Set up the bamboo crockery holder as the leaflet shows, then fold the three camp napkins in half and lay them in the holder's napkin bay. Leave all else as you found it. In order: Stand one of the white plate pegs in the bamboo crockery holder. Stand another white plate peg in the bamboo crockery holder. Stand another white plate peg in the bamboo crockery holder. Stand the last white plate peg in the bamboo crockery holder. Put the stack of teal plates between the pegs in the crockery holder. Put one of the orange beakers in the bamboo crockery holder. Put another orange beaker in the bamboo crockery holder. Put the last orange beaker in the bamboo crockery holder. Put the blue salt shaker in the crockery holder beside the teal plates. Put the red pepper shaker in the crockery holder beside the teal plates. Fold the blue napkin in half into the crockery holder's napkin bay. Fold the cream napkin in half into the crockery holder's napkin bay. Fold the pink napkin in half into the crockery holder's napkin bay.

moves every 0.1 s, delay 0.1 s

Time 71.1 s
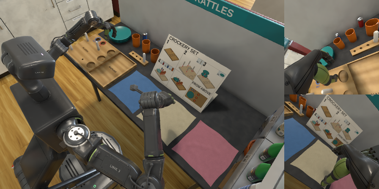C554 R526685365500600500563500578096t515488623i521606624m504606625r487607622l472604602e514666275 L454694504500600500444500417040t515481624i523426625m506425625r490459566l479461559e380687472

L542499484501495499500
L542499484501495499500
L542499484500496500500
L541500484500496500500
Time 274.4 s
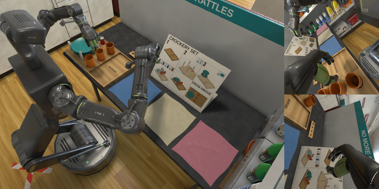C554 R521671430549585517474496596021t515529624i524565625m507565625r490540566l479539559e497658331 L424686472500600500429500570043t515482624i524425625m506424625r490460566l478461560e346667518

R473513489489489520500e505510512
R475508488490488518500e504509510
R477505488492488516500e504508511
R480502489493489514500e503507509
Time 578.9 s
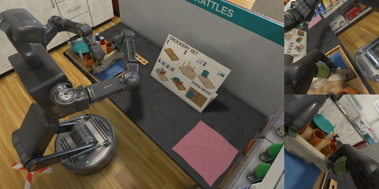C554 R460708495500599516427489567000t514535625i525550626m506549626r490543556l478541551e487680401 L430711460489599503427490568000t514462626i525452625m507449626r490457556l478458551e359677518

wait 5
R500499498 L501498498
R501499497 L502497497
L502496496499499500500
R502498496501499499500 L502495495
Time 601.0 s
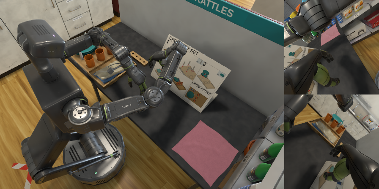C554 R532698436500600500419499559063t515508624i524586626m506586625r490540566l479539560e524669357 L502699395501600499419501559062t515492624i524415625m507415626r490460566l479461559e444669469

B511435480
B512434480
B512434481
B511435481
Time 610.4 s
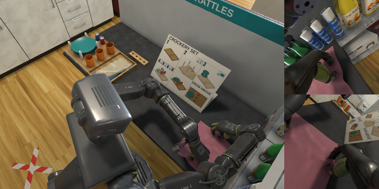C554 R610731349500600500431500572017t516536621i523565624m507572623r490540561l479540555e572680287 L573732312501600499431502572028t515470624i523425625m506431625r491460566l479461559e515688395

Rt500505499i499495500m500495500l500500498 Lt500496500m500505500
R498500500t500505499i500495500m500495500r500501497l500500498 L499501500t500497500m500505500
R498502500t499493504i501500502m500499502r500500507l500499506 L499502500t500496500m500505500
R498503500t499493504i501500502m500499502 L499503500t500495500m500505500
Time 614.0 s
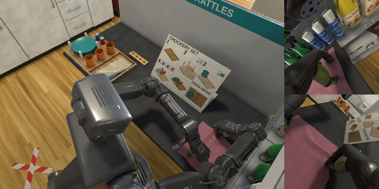C554 R609729349500600500431500572000t513546622i523548625m506554623r490543556l478542551e572680287 L573728313501600499431501572052t515486624i524420625m506420625r490460565l479461559e515686396

R498496500t502500500i499500500m501501501r499501498l500501499 L498497501
Rt501498500i501500500m500502501r500500501l500500501
R498498500m500502501r500499503l501499503
Rr500498504
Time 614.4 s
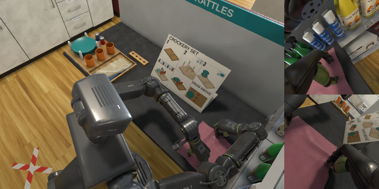C554 R609728349500600500431500572000t513545623i524550625m506555624r490543556l478542551e572679287 L573727313501600499431501572052t515487624i524420625m506420625r490460566l478461560e515686396

Rr500499503l501499503
Rr500499502
Ri499500500m500499500
Rl500499501
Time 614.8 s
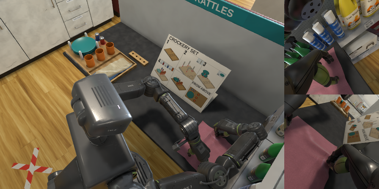C554 R609728349500600500431500572000t513544622i524550625m506556625r490541560l478540555e572679287 L573727313501600499431501572052t515487624i524420625m506420625r490460566l478461560e515686396

Rr500500501
hold
Ri500499500l501500500
R498498500t502501501i499499500
hold
Rt502500501 Lt500506500i500494500m500494500
Rt502489502i502510502m501509502r500499501l500500501 L499499500t500516500i500484500m500484500
Rt502471503i503529503m501522502r500500502l500500502
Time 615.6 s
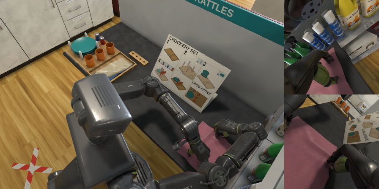C554 R609728349500600500431500572000t513544623i523550626m506556625r490542561l479540555e572679287 L573727313501600499431501572058t515489624i524417625m506416625r490460566l478461560e515686396

Rt501456501i501546500m500533501r500500502
Rt500464499i500530499r500500502l500500502
Ri498518497m500520498r500500502l500500502
Ri498506498r500500502
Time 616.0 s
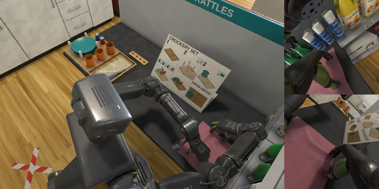C554 R609728349500600500431500572072t515502625i525591627m506589626r490541563l478540557e572679287 L573727313501600499431501572084t515502624i524404625m506404625r490460566l478461560e515686396

Rr500500502
Rl500500501
R498498499i500501500r500499501
Rr500499501 L499499500
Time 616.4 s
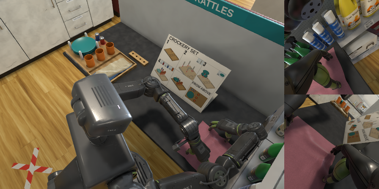C554 R609728349500600500431500572083t515498624i523596625m507596625r490541565l478540559e572679287 L573727313501600499431501572084t515503624i524404625m506404625r490460566l478461560e515686396

R498497498l501499501
R498497498
R498497498
L500499501
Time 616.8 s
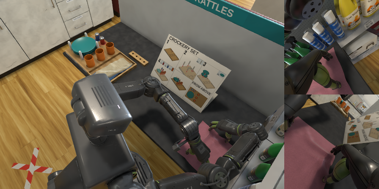C554 R609727348500600500431500572084t515498624i524596625m507596625r490540566l479539560e573680285 L573728313501600499431501572084t515503624i524404625m506404625r490460566l478461560e515686396

R498498499 L500500501500500499500
R498499499500501500500
L499501500
R498500499 L499501500
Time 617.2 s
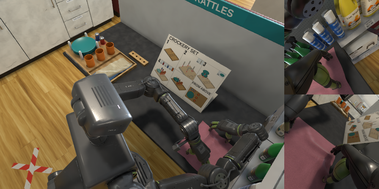C554 R609727348500600500431500573084t515498624i524596625m507596625r490540566l479539560e573680284 L573728313501600499431502572084t515503624i524404625m506404625r490460566l478461560e515686396

L499502500
R498501500 L499501501
R499501500 L499501501
R499501500 L499501501
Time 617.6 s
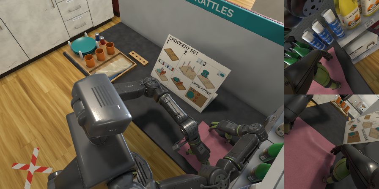C554 R609728348500600500431500573084t515498624i524596625m507596625r490540566l479539560e573681284 L573729313501600499431502572084t515503624i524404625m506404625r490460566l478461560e515687396

R498501500 L499501500
L499501500
R498501500 L499501500
L499501500
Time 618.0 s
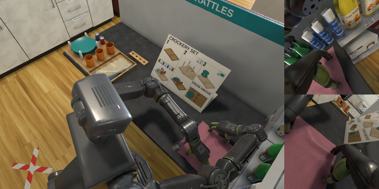C554 R609729348500600500431500573084t515498624i524596625m507596625r490540566l479539560e573681284 L573730313501600499431502572084t515503624i524404625m506404625r490460566l478461560e515687396

R498501500
L498500501
R498500500 L499500501
hold
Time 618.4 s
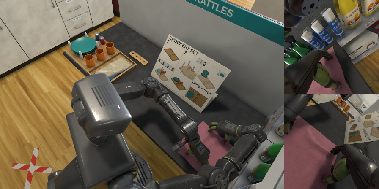C554 R609730348500600500431500573084t515498624i524596625m507596625r490540566l479539560e573681284 L573731313502600499431502572084t515503624i524404625m506404625r490460566l478461560e515688396

hold
R499499500 L498499500
hold
hold
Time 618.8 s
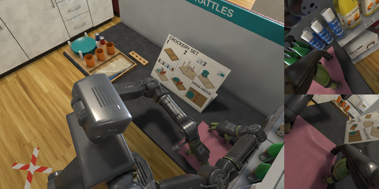C554 R609730348500600500431500573084t515498624i524596625m507596625r490540566l479539560e572681285 L573731313502600499431502572084t515503624i524404625m506404625r490460566l478461560e515688396

R498499500
R498501500 L499502500
R498504500 L499504500
R498504500 L499504500
R498502500 L499502501
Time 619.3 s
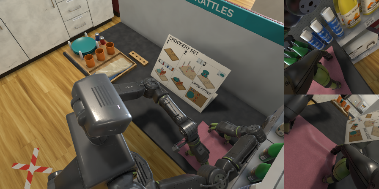C554 R609731348500600501431499573083t515498624i524596625m507596625r490540566l479539560e572682285 L573732313502600499431502572084t515503624i524404625m506404625r490460566l478461560e515688396

R498503500 L499503501
hold
Rm500500501
R499502500t501500500 Lt500499501m500500501
Lt500498501
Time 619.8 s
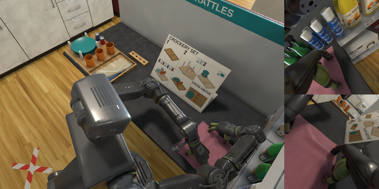C554 R609731348500600501431499573084t515497624i524596625m507596625r490540566l479539560e572682285 L573732313502600499431502572084t515503624i524404625m506404625r490460566l478461560e515688395

hold
Rt500506500i500495500m499495501 Lt500495500i500506500m500505500
L499502501t500496500
R499502500499500500500t500506500m500495500 Li500506500
Rt500505500i500496500m500495500 Lt500494500m500505500
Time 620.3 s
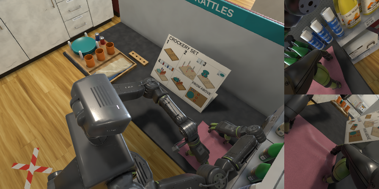C554 R609731348499600501431499573078t515501624i523592625m507595625r490540566l479539560e572682285 L573732313502600499431502572080t515502624i524409625m506406625r490460566l478461560e515688395

Lm500505500
Rt500503500i501500500m500499500 Lt500494500
Rt500514500i500496500m499493500r500500499l500500499 Lt500493501i500504500m500503500
Rt501523500i499491500m499488500r500500497l500500497 Lt500482501i499510500m500508500r500500498l501499498
Rt501527499i499489500m499486500l501500497 Lt501472499i499514500m500513499r500500497
